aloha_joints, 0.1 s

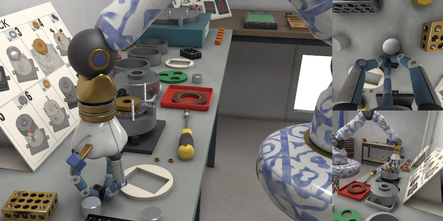R joints -16 38 18 95 -13 49 67, 496 241 18, 0 1 -100, 88 -48 -1, 14, tips 0 -12 146, 14 8 146, -16 9 146. Torso joints 450. Base. Camera 264 733 426, 21 -88 -42, -97 -24 0
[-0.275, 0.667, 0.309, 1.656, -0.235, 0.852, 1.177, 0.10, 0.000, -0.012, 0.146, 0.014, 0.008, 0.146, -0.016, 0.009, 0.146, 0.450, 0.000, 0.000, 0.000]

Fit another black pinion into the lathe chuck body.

[-0.275, 0.666, 0.309, 1.656, -0.235, 0.852, 1.177, 0.00, 0.000, -0.003, 0.141, 0.000, 0.001, 0.139, -0.002, 0.001, 0.138, 0.450, 0.000, 0.000, 0.000]
